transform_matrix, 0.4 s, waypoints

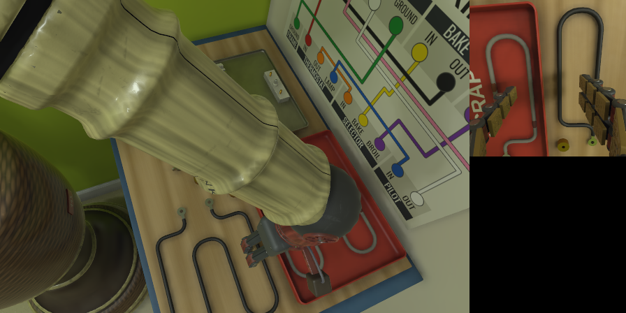R 611 -248 80, 2 0 -100, -100 -6 -2, 88. Camera 473 -305 651, 19 41 -89, 95 -30 7
matrix: 0.059 -0.998 0.017 0.611 -0.998 -0.059 -0.001 -0.248 0.002 -0.017 -1.000 0.080; gripper: 0.088

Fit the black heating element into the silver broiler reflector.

matrix: 0.050 -0.999 0.007 0.492 -0.999 -0.050 0.000 -0.270 0.001 -0.007 -1.000 0.068
